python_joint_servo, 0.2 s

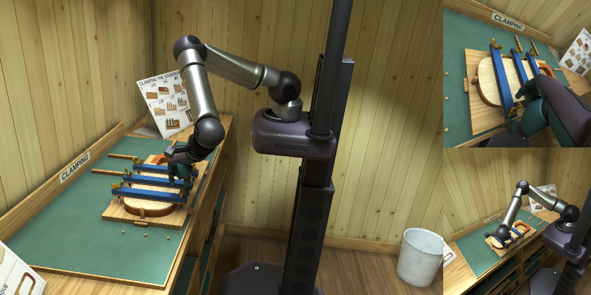R joints -18 71 67 103 -91 98 157, 349 330 122, 1 1 -100, 75 -66 0, 29, tips 15 16 124, 15 78 126, 7 43 74, -10 41 66, -21 40 59. Torso joints 833. Base. Camera 117 1185 647, 12 -91 -41, -99 -15 5
arm.servo_j([-0.306, 1.239, 1.167, 1.803, -1.587, 1.706, 2.747])
arm.gripper.move(0.029)
arm.move_thumb(0.015, 0.016, 0.124)
arm.move_index(0.015, 0.078, 0.126)
arm.move_middle(0.007, 0.043, 0.074)
arm.move_ring(-0.010, 0.041, 0.066)
arm.move_little(-0.021, 0.040, 0.059)
torso.move(0.833)
base.move(0.000, 0.000, 0.000)

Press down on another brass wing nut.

arm.servo_j([-0.309, 1.240, 1.169, 1.806, -1.582, 1.708, 2.751])
arm.move_index(0.015, 0.077, 0.126)
arm.move_middle(0.007, 0.044, 0.073)
arm.move_ring(-0.010, 0.040, 0.066)
arm.move_little(-0.022, 0.040, 0.059)
